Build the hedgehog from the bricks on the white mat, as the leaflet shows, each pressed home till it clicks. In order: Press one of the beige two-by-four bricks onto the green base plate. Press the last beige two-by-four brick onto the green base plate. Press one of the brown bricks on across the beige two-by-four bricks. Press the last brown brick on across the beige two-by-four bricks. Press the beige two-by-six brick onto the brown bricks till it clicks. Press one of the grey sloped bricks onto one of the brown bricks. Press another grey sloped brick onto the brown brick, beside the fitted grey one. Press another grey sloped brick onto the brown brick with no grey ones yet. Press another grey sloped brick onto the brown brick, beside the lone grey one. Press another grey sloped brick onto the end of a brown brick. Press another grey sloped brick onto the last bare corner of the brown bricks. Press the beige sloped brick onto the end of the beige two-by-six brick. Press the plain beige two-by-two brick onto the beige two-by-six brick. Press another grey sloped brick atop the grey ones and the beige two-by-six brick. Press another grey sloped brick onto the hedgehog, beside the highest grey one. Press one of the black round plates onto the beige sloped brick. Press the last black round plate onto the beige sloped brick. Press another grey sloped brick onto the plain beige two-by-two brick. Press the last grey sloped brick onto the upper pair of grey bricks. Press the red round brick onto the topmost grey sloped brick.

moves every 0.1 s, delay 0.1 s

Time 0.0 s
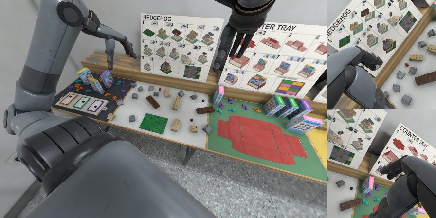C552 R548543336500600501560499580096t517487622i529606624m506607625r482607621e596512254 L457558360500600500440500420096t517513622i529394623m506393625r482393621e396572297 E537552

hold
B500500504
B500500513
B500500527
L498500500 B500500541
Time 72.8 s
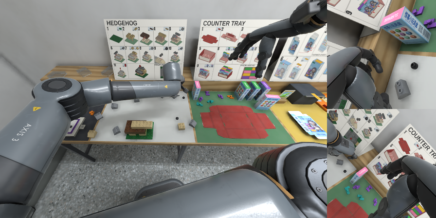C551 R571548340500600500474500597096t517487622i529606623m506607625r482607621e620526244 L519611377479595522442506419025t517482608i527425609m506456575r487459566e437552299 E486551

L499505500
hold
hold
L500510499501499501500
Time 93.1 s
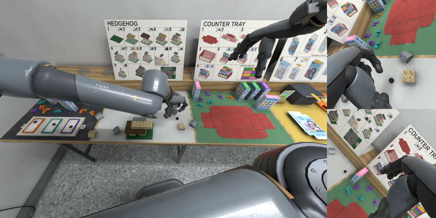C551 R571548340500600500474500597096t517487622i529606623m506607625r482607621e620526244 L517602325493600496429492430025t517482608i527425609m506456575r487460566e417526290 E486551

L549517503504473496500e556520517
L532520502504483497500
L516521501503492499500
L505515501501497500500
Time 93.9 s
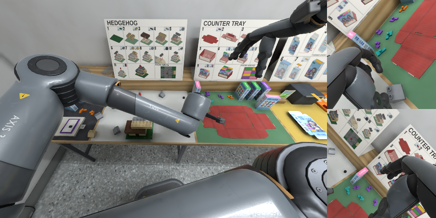C551 R571547340500600500474500597096t517487622i529606623m506607625r482607621e620526244 L539612327499600500463500407025t517482608i527425609m506456575r487460566e442537299 E486551

L493522495500501499500
L494522496
L498517499
L500512499e502504501
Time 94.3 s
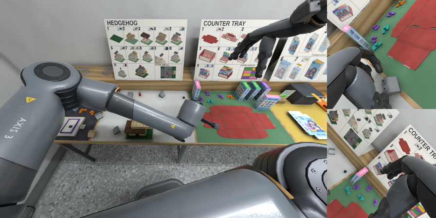C551 R571547340500600500474500597096t517487622i529606623m506607625r482607621e620526244 L537620325500600500462500407025t517482608i527425609m506456575r487460566e440542299 E486551

Re500499500 L500508499
L500504500
hold
hold
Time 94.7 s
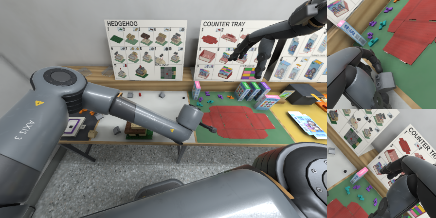C551 R571548340500600500474500597096t517487622i529606623m506607625r482607621e620527244 L537623325500600500462500407025t517482608i527425609m506456575r487460566e441544300 E486551

hold
Lt500497500i500503500
Lt500495500i499505500
hold
Li499505500
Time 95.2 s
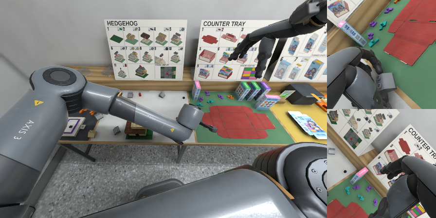C551 R571548340500600500474500597096t517487622i529606623m506607625r482607621e620527244 L537623325500600500462500407020t517479608i526429609m506456575r487460566e441544300 E486551

Lt500498500i499505500
Li499505500
Lt501500499i500502499
Lt501493498i499507497m500500497r500499498
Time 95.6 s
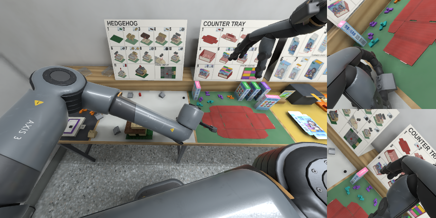C551 R571548340500600500474500597096t517487622i529606623m506607625r482607621e620527244 L537623325500600500462500407016t517478608i526433609m506456575r487460566e441544300 E486551

Lt502486495i499512493r500500497
Lt502484495i499514493m500500497
L500499500t502483495i499516493m500500497r500500497
L500492500i499516492m500500497r500500497
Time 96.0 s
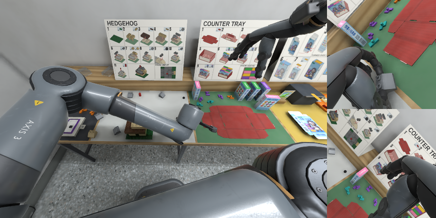C551 R571548340500600500474500597096t517487622i529606623m506607625r482607621e620527244 L537623325500600500462500407014t517476607i526434609m506456572r487460564e441544300 E486551

L499484500m500500497e499487499
L497475499m500500497r500500497
L494469497500501500500
L482466494500505500500t503484494m500500497r500499497
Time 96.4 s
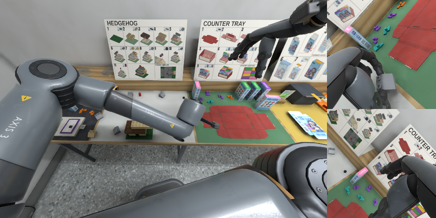C551 R571548340500600500474500597096t517487622i529606623m506607625r482607621e620527244 L536615325500600500462500407014t516475608i526434609m506456568r487460560e439539299 E486551

L468468491500510500500
L454475488500518500500m500500497r500499498e442479480
L444484485500525501500e434481470
L440491484500528501500e433482460
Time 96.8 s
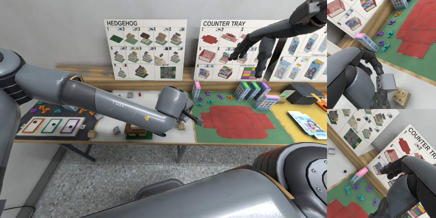C551 R571548340499600500474500597096t517487622i529606623m506607625r482607621e620527244 L521603321500600501444501417014t516475608i526434609m506456565r487459557e422531294 E486551

L440496483499529501500m500499499r500498499e441481453
L445499485499528501500e455478453
L451501486499526501500e472471457
L456502488499523501500e484469462
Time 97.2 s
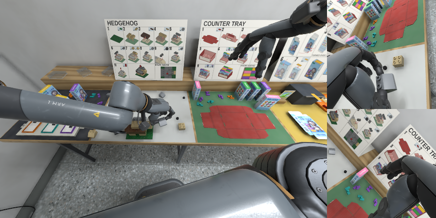C551 R571548340500600500474500597096t517487622i529606623m506607625r482607621e620527244 L494601313500600500413500451014t516475608i526434609m506455563r486457556e395519270 E486551

L460502490500521500500e486483468
L463504490500519500500e481505474
L470507491499514501500e482515482
L479508494499509501500e488512489
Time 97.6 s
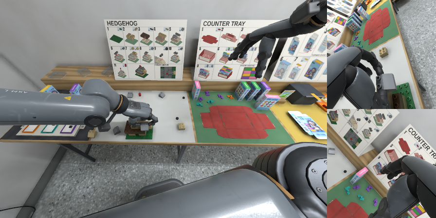C551 R571548340500600500474500597096t517487622i529606623m506607625r482607621e620527245 L479603309501600501403501476014t516475608i526434609m506455563r486457556e387518258 E486551

L489506497499505501500
hold
hold
hold
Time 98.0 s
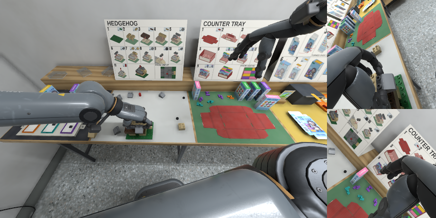C551 R571548340500600500474500597096t517487622i529606623m506607625r482607621e620527244 L476604308500600500402500481014t516475608i526434609m506455563r486457556e385520257 E486551

L500502502498499499500
L500505504497499498500
L501509503
L500511502
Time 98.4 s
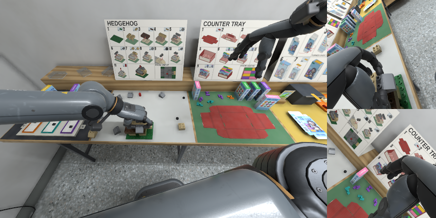C551 R571548340500600500474500597096t517487622i529606623m506607625r482607621e620527244 L476606309502600498402501480014t516475608i526434609m506455563r486457556e386522259 E486551

L500510502
L500509502
L499507501
L499504501
